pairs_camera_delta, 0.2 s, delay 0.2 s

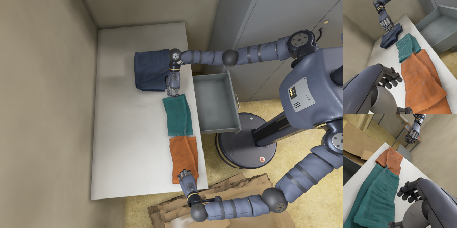R 27 -143 1190, -3 46 89, -3 89 -46, 57, tips 14 11 125, 21 82 126, 4 82 125, -13 84 122, -28 86 109. L 91 350 1012, -6 21 97, 25 95 -19, 57, tips 15 -11 125, 21 -83 126, 4 -82 126, -13 -83 121, -28 -85 110. Base. Camera 2025, -2 -33 -94

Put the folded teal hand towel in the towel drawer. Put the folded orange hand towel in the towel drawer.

R: position x=+0 y=+3 z=+7 grip=+1 thumb thumb_x=+0 thumb_y=+0 thumb_z=+0 index index_x=+0 index_y=+0 index_z=+0 middle middle_x=+0 middle_y=+0 middle_z=+0 ring ring_x=+0 ring_y=+1 ring_z=+0 little little_x=+0 little_y=+0 little_z=+0 | L: position x=+0 y=+3 z=+7 grip=-1 thumb thumb_x=+0 thumb_y=+0 thumb_z=+0 index index_x=+0 index_y=+0 index_z=+0 middle middle_x=+0 middle_y=+0 middle_z=+0 ring ring_x=+0 ring_y=+0 ring_z=+0 little little_x=+0 little_y=+0 little_z=+0 | base forward=+0 left=+0 turn_left=+0.0
